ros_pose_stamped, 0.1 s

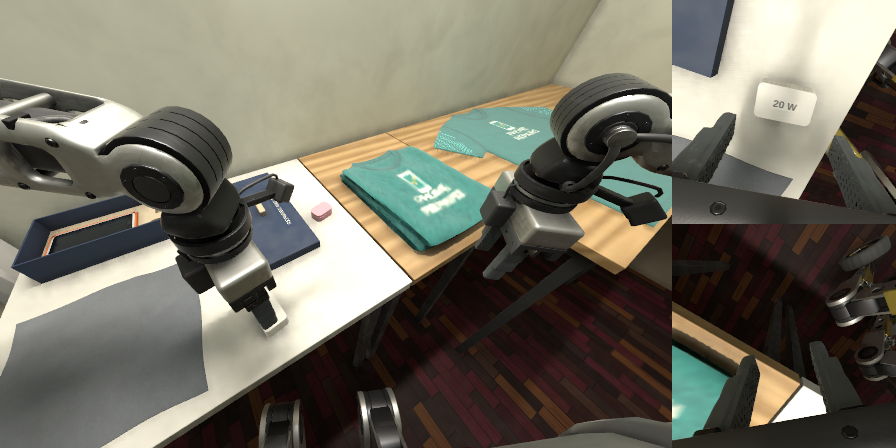R 299 -268 94, 0 0 -100, -95 31 0, 45. L 280 92 86, 0 0 -100, -83 -55 0, 80. Base. Head -6 46. Camera 120 -9 382, 69 -7 -72, -11 -99 0
right_pose: {position: {x: 0.2994, y: -0.2679, z: 0.0944}, orientation: {x: 0.589, y: -0.808, z: 0.001, w: 0.002}}
right_gripper: {position: 0.0445}
left_pose: {position: {x: 0.2797, y: 0.0922, z: 0.0862}, orientation: {x: -0.882, y: 0.472, z: 0.001, w: 0.001}}
left_gripper: {position: 0.0800}
base: {forward: 0.0000, left: 0.0000, turn_left: 0.000}
head: {pan: -0.106, tilt: 0.802}

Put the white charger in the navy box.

left_pose: {position: {x: 0.2823, y: 0.0889, z: 0.0717}, orientation: {x: -0.883, y: 0.470, z: -0.001, w: 0.001}}
